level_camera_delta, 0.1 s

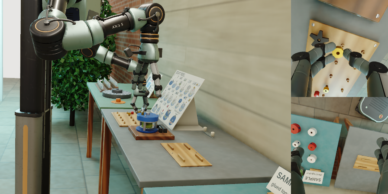R 17 170 1107, 3 100 0, -47 1 88, 126, tips 0 -75 146, 12 74 147, -12 74 147. L -6 428 1943, 0 100 0, -87 0 -49, 12, tips 0 14 145, 12 -14 147, -12 -15 146. Base. Camera 519, 1 18 98, 100 -7 0

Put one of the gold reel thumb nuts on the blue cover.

R500500500t500500500i500500500m500500500 L511486479500466500488t500494498i500505498m500504499 B500500500
